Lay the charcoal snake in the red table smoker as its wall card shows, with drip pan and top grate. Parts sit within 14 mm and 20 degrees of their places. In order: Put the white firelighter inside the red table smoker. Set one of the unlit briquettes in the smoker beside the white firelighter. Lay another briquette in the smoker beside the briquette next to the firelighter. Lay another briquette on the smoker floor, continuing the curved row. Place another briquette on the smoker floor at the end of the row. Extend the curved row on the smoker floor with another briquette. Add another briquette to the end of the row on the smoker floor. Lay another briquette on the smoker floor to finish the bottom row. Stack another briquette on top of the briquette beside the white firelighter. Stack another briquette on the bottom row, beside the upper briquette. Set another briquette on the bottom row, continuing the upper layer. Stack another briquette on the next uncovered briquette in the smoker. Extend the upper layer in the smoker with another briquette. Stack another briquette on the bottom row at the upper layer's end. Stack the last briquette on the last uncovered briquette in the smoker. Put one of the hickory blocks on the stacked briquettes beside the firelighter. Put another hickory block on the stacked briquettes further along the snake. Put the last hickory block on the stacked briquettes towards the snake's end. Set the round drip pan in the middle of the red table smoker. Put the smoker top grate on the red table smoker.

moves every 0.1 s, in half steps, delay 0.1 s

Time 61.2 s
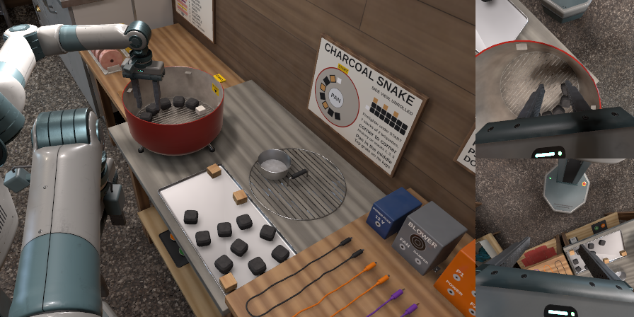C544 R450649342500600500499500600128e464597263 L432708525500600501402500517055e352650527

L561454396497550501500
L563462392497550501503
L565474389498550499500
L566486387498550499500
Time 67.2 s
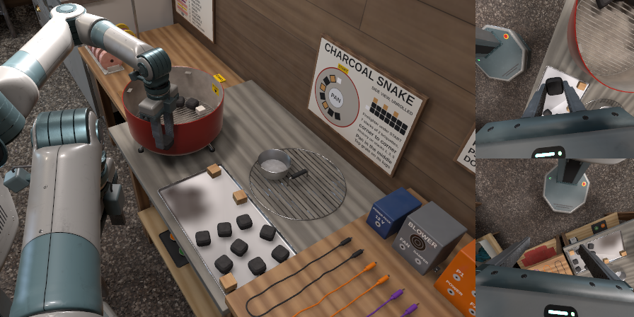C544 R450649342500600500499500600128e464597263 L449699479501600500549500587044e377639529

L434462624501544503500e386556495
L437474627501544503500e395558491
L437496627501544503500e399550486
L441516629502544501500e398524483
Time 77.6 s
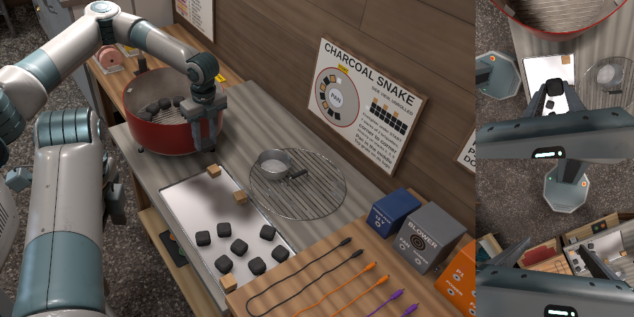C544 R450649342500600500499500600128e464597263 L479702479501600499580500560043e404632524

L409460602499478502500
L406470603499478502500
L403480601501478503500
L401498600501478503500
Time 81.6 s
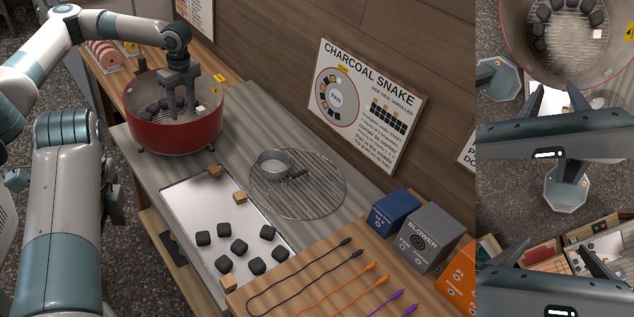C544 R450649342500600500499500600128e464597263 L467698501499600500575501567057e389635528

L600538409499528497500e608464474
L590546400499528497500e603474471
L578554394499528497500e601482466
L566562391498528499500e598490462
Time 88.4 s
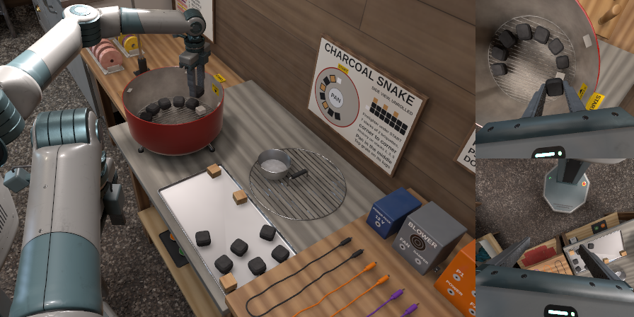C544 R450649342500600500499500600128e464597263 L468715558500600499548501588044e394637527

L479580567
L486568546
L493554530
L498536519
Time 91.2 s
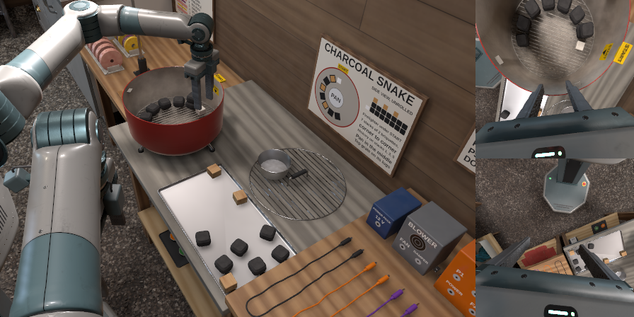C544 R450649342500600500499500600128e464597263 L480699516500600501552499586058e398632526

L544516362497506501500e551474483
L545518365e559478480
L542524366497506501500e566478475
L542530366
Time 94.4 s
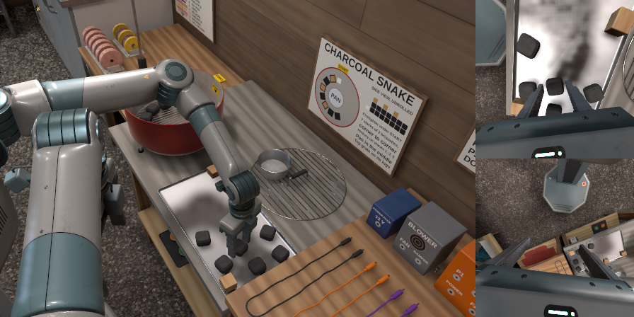C544 R450649342500600500500500600128e464597264 L510752414500600500563500578058e464650477

hold
hold
hold
L502502501500500500477
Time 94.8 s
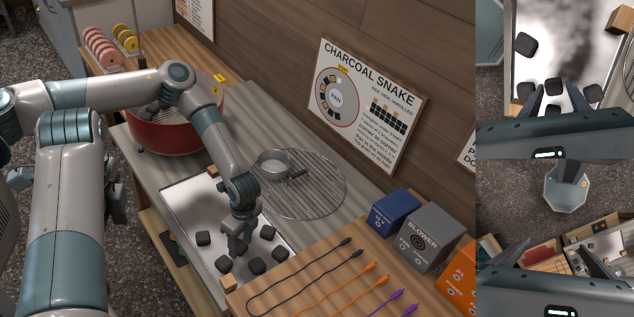C544 R450649342500600500500500600128e464596264 L510753414500600500563500578058e464650477

hold
hold
hold
L504494502
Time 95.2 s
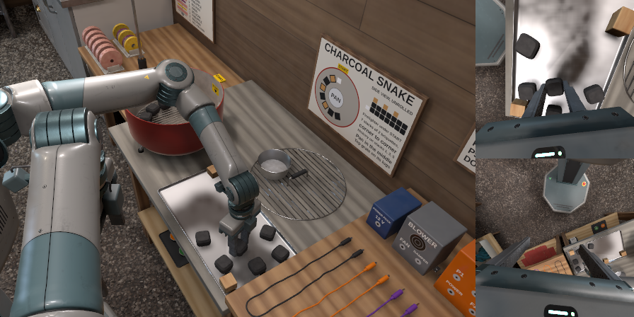C544 R449649342500600500499500600128e464597264 L509753414500600500563500578044e464650477

L503476503
L499446513
L496414524e488432527
L489392543e475420546
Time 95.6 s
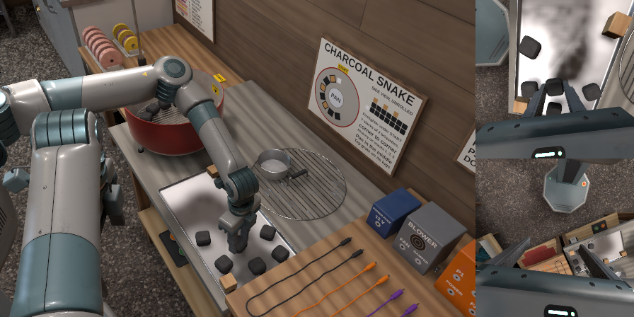C544 R450649342500600500499500600128e464597264 L509747415500600500563500578044e463648478

L483386563e461418559
L477392582499496502500e447426570
L470400596499492502500e435432576
L468410606499488502500
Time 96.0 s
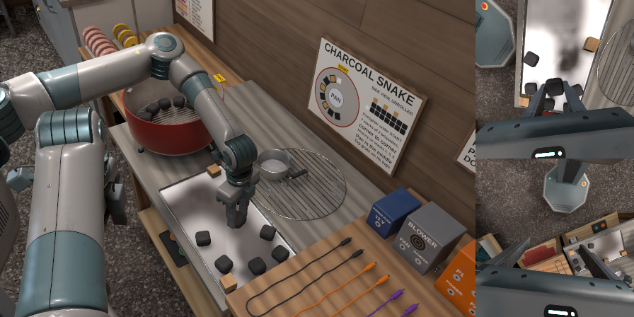C544 R450649343500600500500500600128e464596264 L506726428501600499561500579044e455634492

L465420614501484503500
L464430622501482503500
L464440626502480501500
L462446630500480500500e406470568
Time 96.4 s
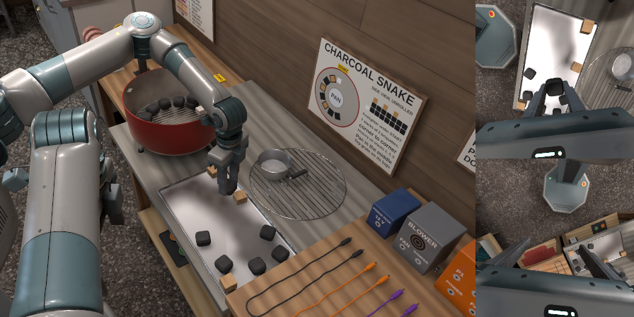C544 R449649342500600500499500600128e464597264 L499714444501600499554500584044e443630502

L464452631499480502500
L463458632499480502500
L462462634501480503500
L460464635501480503500
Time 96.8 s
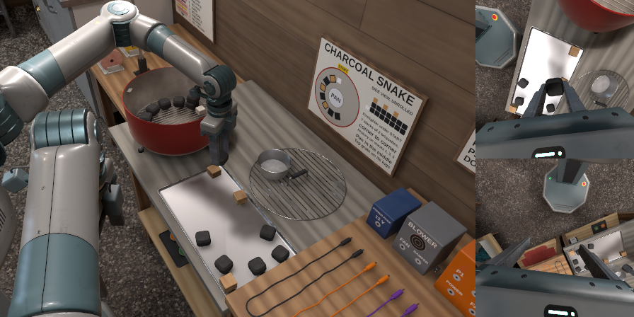C544 R450649342500600500499500600128e463597263 L493706465501600499545500589044e427627513

L455466635501480503500
L453468635502480501500
L453472635502480501500e401504537
L453478635500480500500
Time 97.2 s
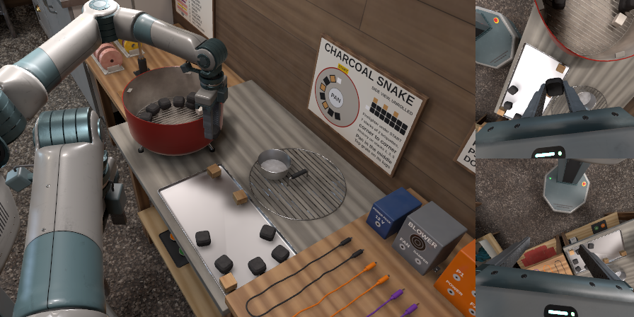C544 R450649342500600500499500600128e464597263 L485699491501600499533500594044e408629523

L453484636500480500500
L450490638501480503500
L450494638502480501500
L448500637501480503500
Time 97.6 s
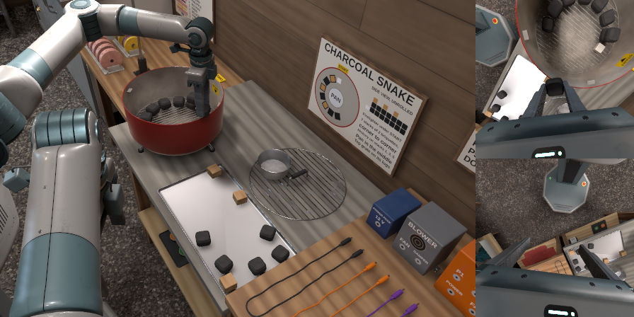C544 R450649342500600500499500600128e463597263 L476696513501600499522501598044e395632527

L445508638502480501500
L444514637502480501500
L443522634502480501500
L442528632500480500500
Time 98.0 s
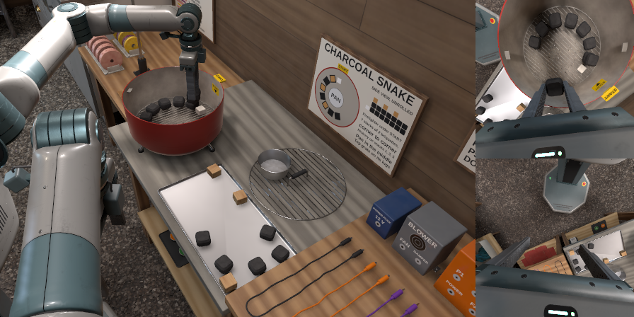C544 R450649342500600500499500600128e464597263 L467697535501600499510501599044e385636529

L442536630500482500500
L443550628502484501500
L446564622502488501500
L453580610
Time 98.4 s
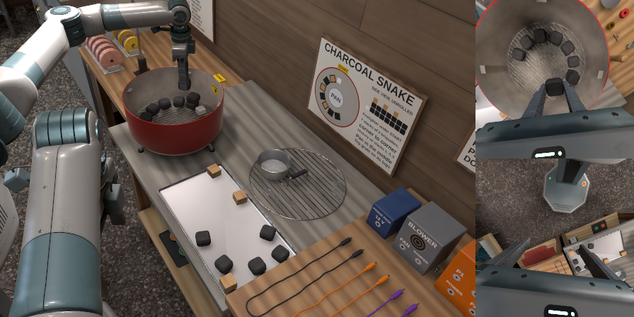C544 R450649342500600500499500600128e464597263 L458702553501600499502501600044e381638529

L460596596
L471604575
L482604551
L491592531
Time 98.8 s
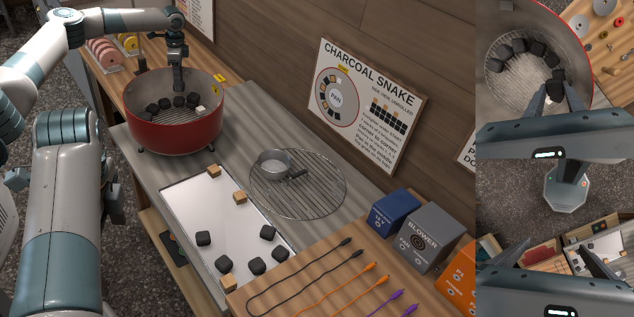C544 R450649342500600500499500600128e464597263 L451716568500600499499501600044e381640529

L497574516
L500552509
hold
L503516503
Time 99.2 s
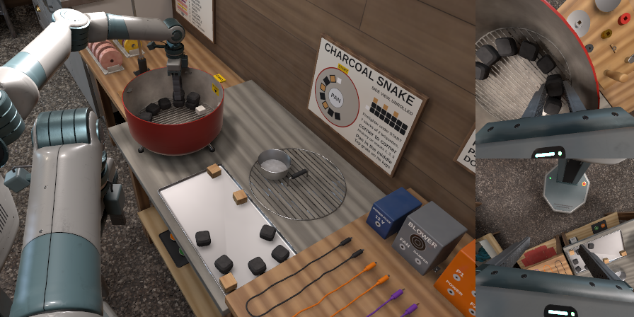C544 R450649342500600500499500600128e463597263 L450728571501600500499500600044e384641529

hold
hold
hold
L503510503499500502511
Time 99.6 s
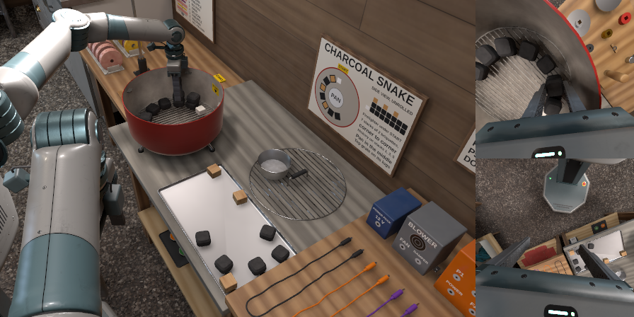C544 R450649342500600500499500600128e463597263 L450728571501600500500500600044e384641529

hold
L503508503
hold
L503496503498500499500
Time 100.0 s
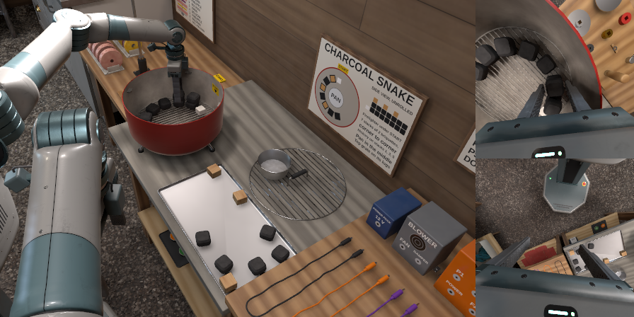C544 R450649342500600500499500600128e464597263 L450728571500600500500500600055e384641529

L504478502
L508452492
L511422476
L515406456
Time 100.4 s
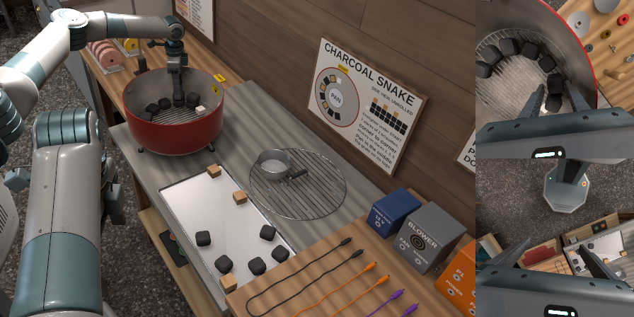C544 R450649342500600500499500600128e464597263 L450721569501600500500500600055e381640529

L519402432
L525414410
L530428393499498502500
L532444383499496502500
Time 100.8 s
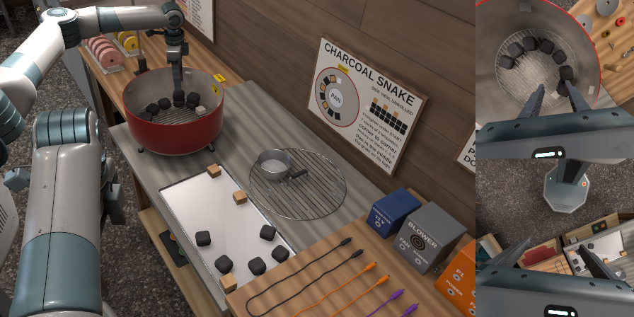C544 R450649342500600500499500600128e464597263 L454705556501600500499500600055e376639529

L535456376
L536468369497496501500
L535476367497494501500
L536484365497494501503
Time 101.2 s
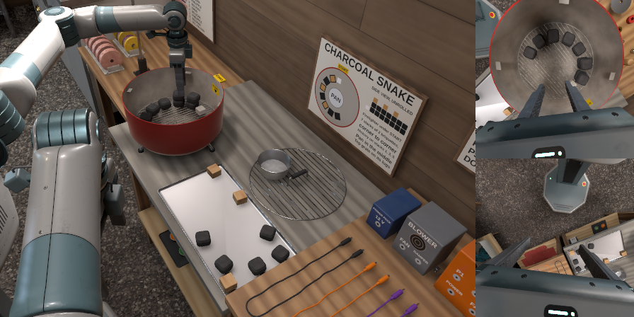C544 R450649342500600500499500600128e464597263 L458698537501600501497499600055e377639529

L537492363497494501500
L537500363
L535508362497494503500
L535514362e546484494
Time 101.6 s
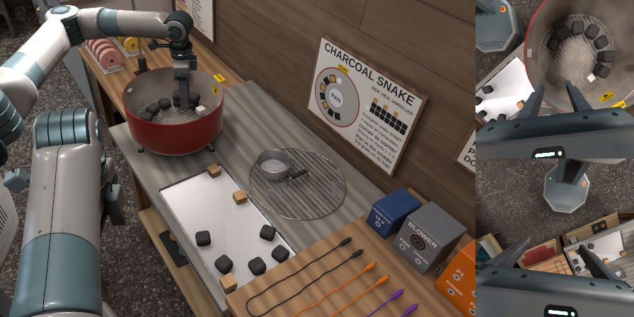C544 R450649342500600500499500600128e464597263 L465696512501600501493499600058e384637529

Re488492477 L535520362497494501500e554480491
L532528363496494500500e562482488
L531536367497494501500e567484486
L530544369497494501500e576484481
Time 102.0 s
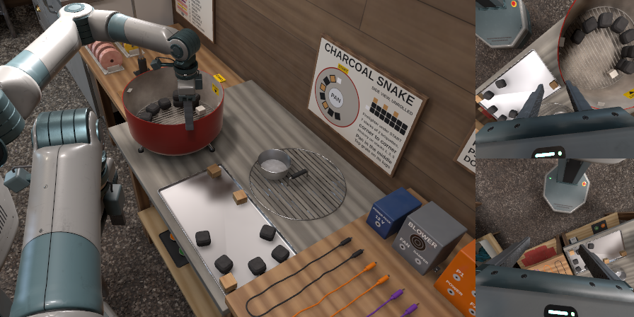C544 R450649342500600500499500600128e464597263 L470700489500600501490499599058e395635527

L529552371
L527560374497496501500
L526568378497494501500
L524576382
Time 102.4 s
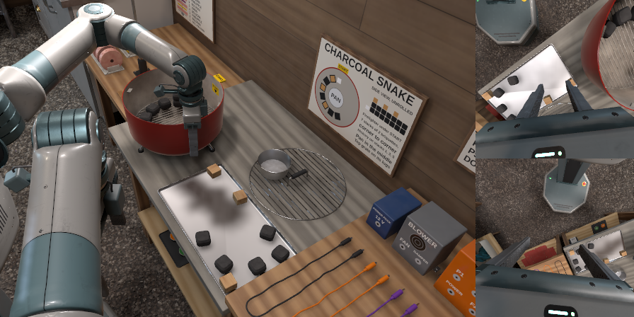C544 R450649342500600500499500600128e463597263 L474708468500600501487499599058e411634522

L524582386498494499500
L521588389498494499500e599516450
Re488498477 L522590392e599518445
L522592392498494499500e601520440
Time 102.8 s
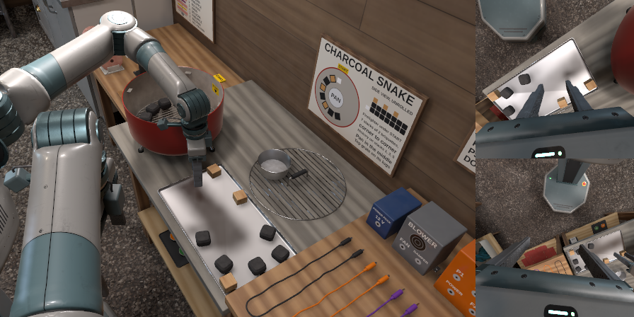C544 R450649342500600500499500600128e463597263 L477720452500600501484499599058e423636517

L522592392
L520592395498496499500
L520590400498496499500
L517582411
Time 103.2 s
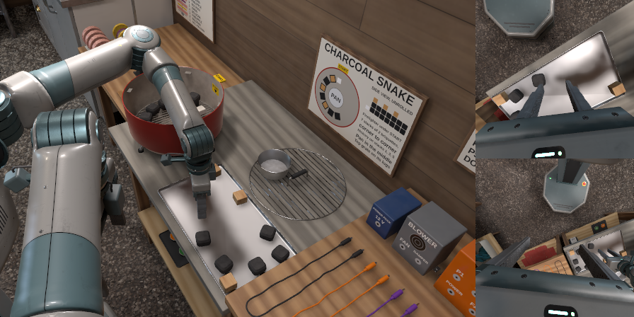C544 R450649342500600500499500600128e464597263 L481736432499600501481499598058e443643503

L515568432
L509548456
hold
L503514493
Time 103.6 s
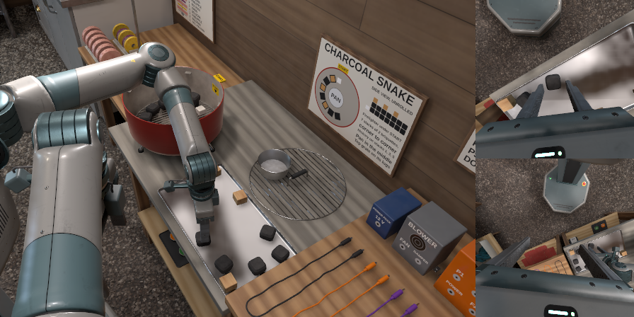C544 R450649342500600500500500600128e464597264 L483745422500600500480500598058e450649496

hold
hold
hold
hold
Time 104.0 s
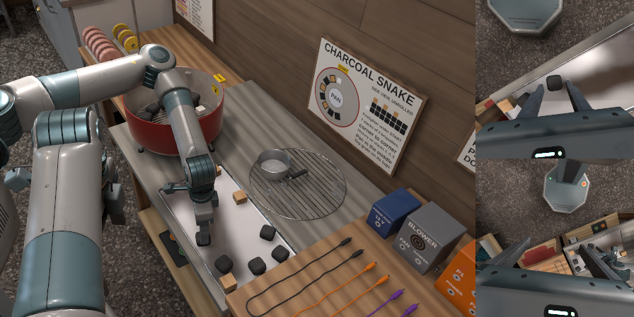C544 R450649342500600500499500600128e464597264 L482745422500600500480500598058e449650496

L504504502
L504514502
L504532502
L502542501
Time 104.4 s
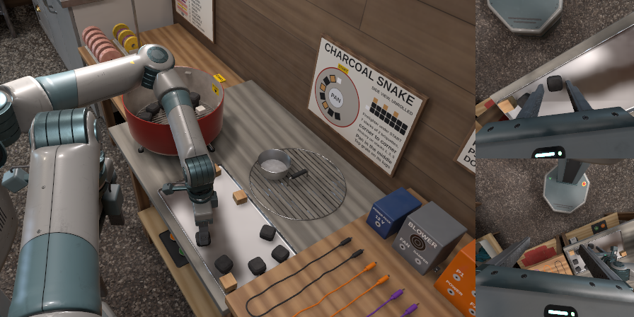C544 R450649342500600500499500600128e464597264 L482747422500600500480500598058e449650495

L502542501e510512487
L502530501e509506489
L502518501e508500492
Le508498492
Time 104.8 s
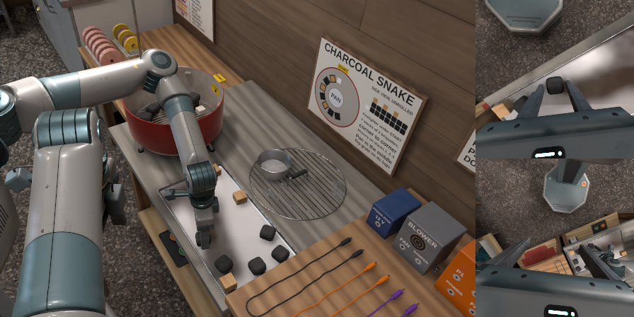C544 R450649342500600500500500600128e464597264 L483752422500600500480500598058e451653494

hold
hold
hold
L502504501499500502477
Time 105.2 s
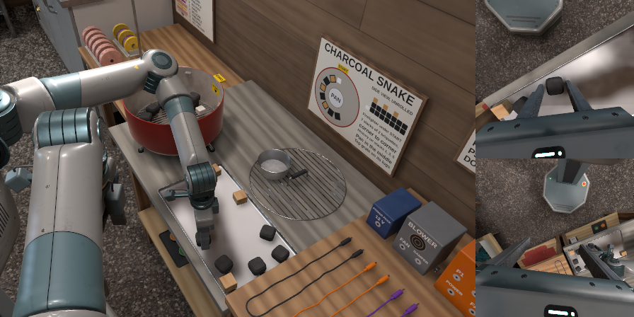C544 R450649342500600500499500600128e464597264 L482752422500600500480500598058e450653494

hold
hold
hold
L503494503
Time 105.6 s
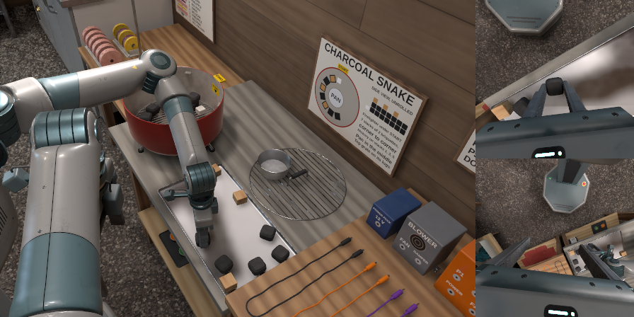C544 R449649342500600500499500600128e463597264 L482752422499600500480500598043e450653494

L502474505
L501444513
L495414526e482442527
L488394543500498500500e466430542
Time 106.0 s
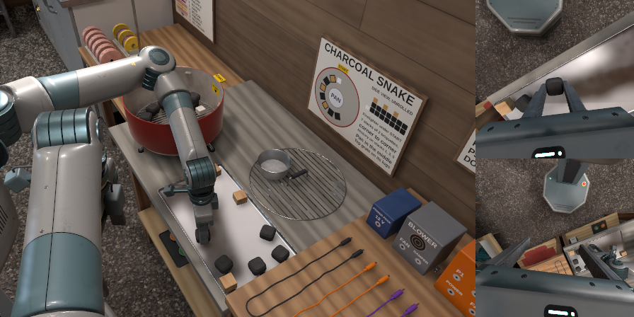C544 R450649342500600500499500600128e464597264 L482744423500600500480500598043e448649497

L479386563e450424552
L473390580
L469396594499496502500
L465404603499494502500
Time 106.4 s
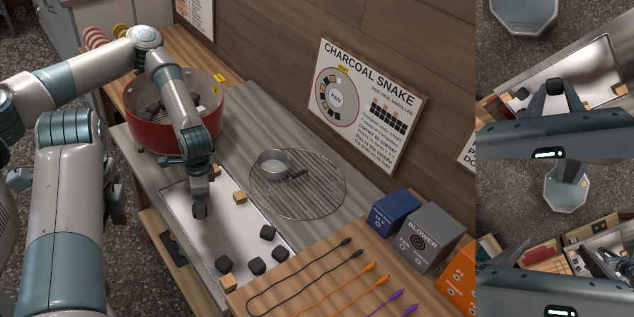C544 R450649342500600500499500600128e464597264 L478725435501600499479501598043e437638508

L462414610501492503500
L460424616501490503500
L460430620501490503500
L461436623501490503500
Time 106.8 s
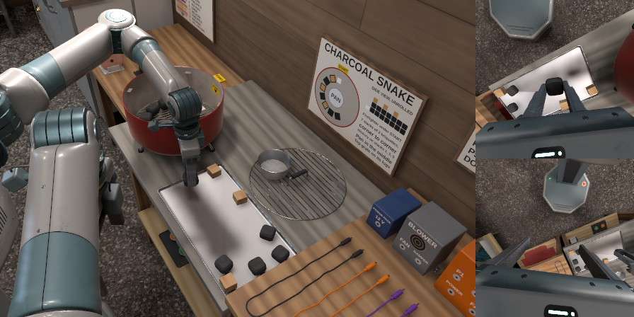C544 R449649342500600500499500600128e463597264 L471712451500600499475501597043e422635517

L461440627502490501500
L458446628502490501500
L458450630500490500500
L457454632499490502500
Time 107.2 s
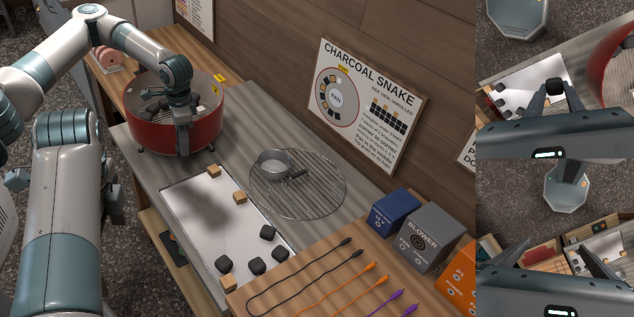C544 R450649342500600500499500600128e464597263 L464701474500600499469501595043e397635526

L458458634499490502500
L457464636501490503500
L457472636502490501500
L458480639502490501500
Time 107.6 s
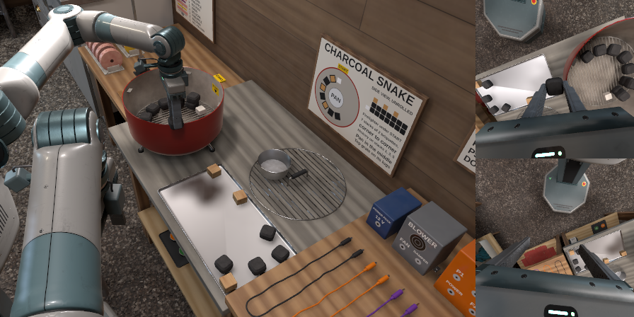C544 R450649342500600500499500600128e464597263 L456694496500600499463501593043e380638529

L459486642502490501500
Re489496475 L461496642502490501500e426526500
L461504642502490501500
L464516641502490501500
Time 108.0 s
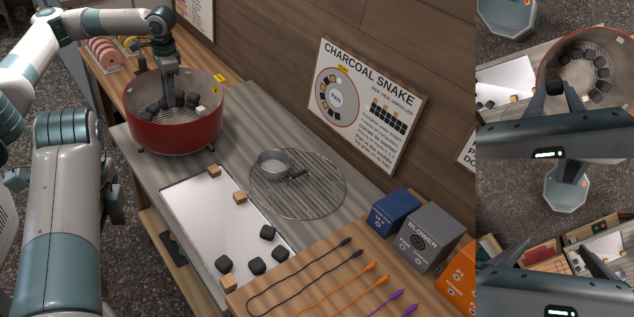C544 R450649342500600500499500600128e464597263 L449692519500600499458501591043e369641529

L464526641502490501500
L465536642502490501500
L467546639502490501500e460516496
L467560634502492501500e467516496
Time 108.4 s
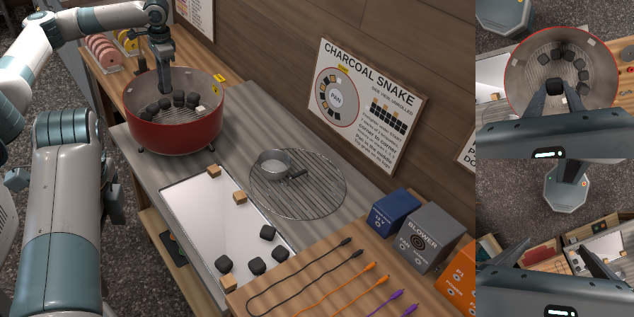C544 R450649342500600500499500600128e464597263 L443695539500600498454501589043e364643529

L470574627502494501500
L474590613
L479604596
L485610572
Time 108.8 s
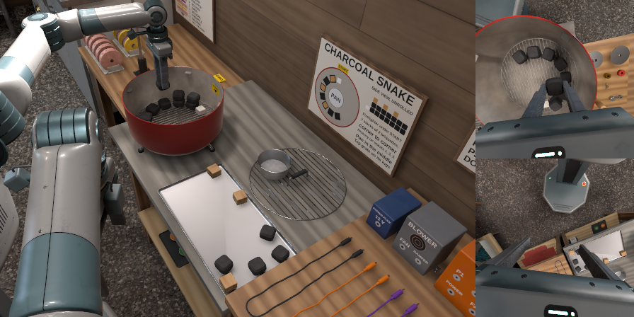C544 R450649342500600500499500600128e464597263 L437709560499600498450501587043e364643529

L491608551
L497594531503500499500
L502576516
L503552508
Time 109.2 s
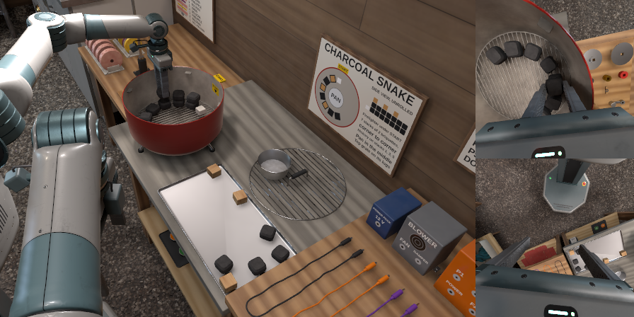C544 R450649342500600500499500600128e464598263 L436724567500600499450500587043e366643529

L503530503
hold
L503510503
hold
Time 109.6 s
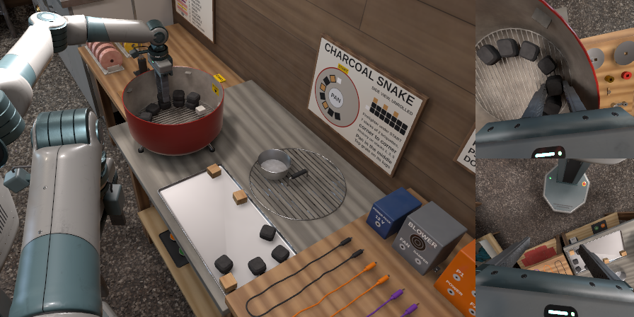C544 R450649342500600500499500600128e463598263 L436727567500600500450500587043e367643529

hold
L503508503499500502511
hold
hold
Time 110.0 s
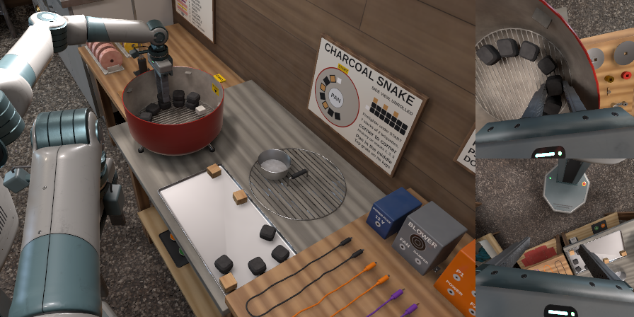C544 R450649342500600500499500600128e464598263 L436727567500600500451500587054e367643529

L503508503498500499500
L504504502
L504488500e460510496
L509466495e460510496
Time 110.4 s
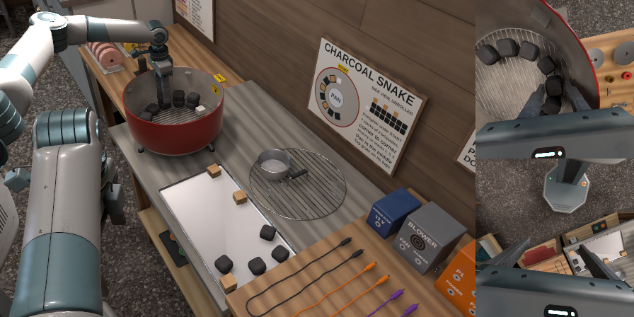C544 R450649342500600500499500600128e464598263 L436727567500600499450500587054e367643529

L516438483e462510496
L528416466
L544410445
L557416427499502502500
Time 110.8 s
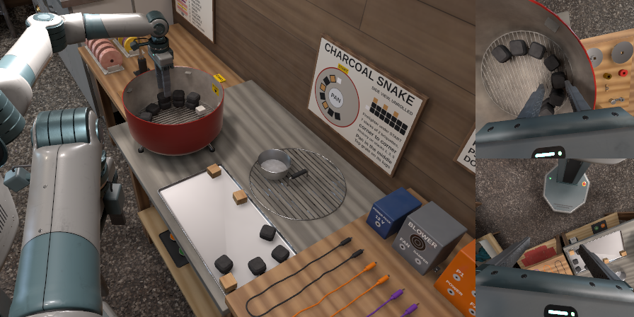C544 R450649342500600500499500600128e464597263 L439714562500600500450501587054e366643529

L568430410499506502500
L575444400499510502500
L578456394497516501500
L578466393498520499500
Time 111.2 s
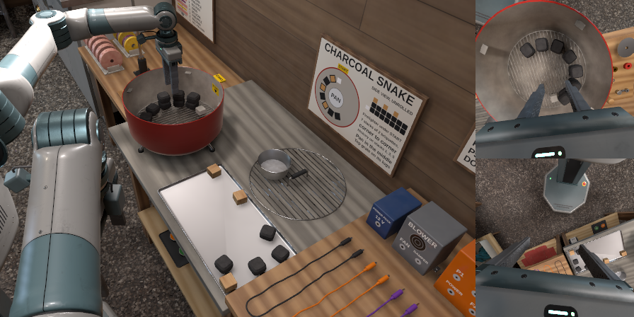C544 R450649342500600500499500600128e464597263 L451702546500600500455500589054e371641529

L579474391498522499500
L580480389498524499503
L583488388497524501500
L583494386497524501500
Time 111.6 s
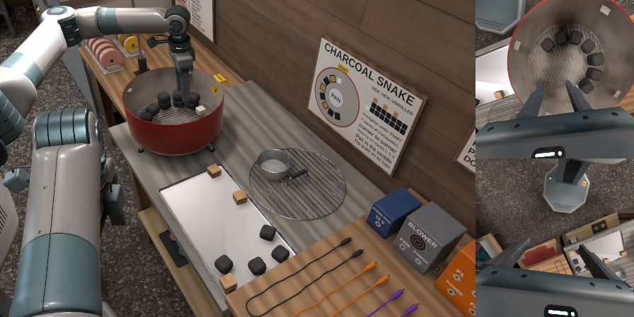C544 R450649342500600500499500600128e464597263 L462698530500600500465500594057e379638529

L583500386497524501500
L583506386498524499500e575476485
L582514385498524499500e582472482
L583520388498524499500
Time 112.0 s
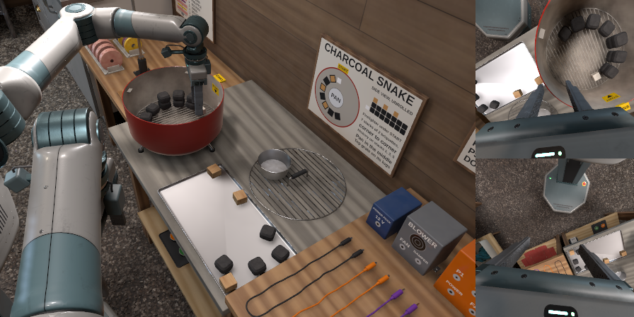C544 R450649342500600500499500600128e464597263 L477698508500600500480500598057e397634526

L580528389500524500500
L580536389498524499500
L580544389498524499500
L579548391498524499500e596488457
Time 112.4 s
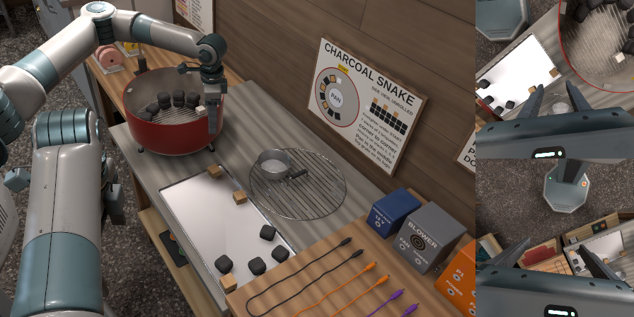C544 R450649342500600500499500600128e464597263 L488702492499600500492500600057e409632523

L578554394498524499500
L577560396498524499500
L573566399498524499500
L572572401500524500500
